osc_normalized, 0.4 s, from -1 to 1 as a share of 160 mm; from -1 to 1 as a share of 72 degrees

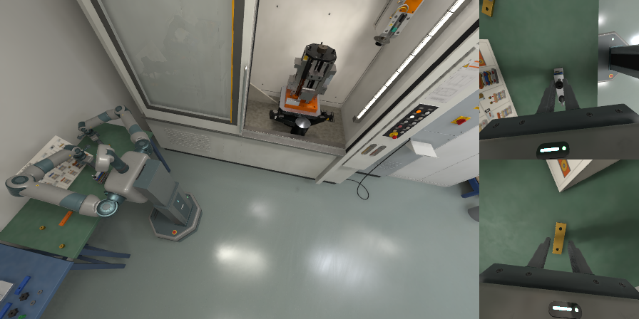R 677 -350 46, 0 0 -100, 82 -57 0, 46. L 502 -82 138, 0 0 -100, -100 1 0, 19. Base. Camera -731 395 1460, 5 -52 -85, -98 -18 5

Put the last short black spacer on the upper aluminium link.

[0.000, 0.003, -0.093, 0.000, 0.000, 0.000, 0.28, 0.004, 0.001, -0.095, 0.000, 0.000, 0.000, 0.83, 0.000, 0.000, 0.000]
